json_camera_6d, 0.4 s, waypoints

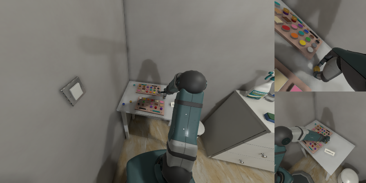R 274 54 927, 0 73 68, 23 -66 71, 9, tips 15 29 124, 15 62 125, 7 44 68. Base. Camera 687, 0 -73 -68
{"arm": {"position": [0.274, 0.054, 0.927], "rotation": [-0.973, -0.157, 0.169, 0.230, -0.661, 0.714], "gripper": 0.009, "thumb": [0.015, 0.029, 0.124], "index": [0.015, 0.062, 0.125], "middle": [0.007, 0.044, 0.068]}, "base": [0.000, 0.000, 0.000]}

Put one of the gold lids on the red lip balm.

{"arm": {"position": [0.263, 0.038, 0.894], "rotation": [-0.970, -0.168, 0.178, 0.245, -0.659, 0.711], "gripper": 0.000, "thumb": [0.016, 0.038, 0.122], "index": [0.017, 0.053, 0.123], "middle": [0.007, 0.044, 0.063]}, "base": [0.000, 0.000, 0.000]}
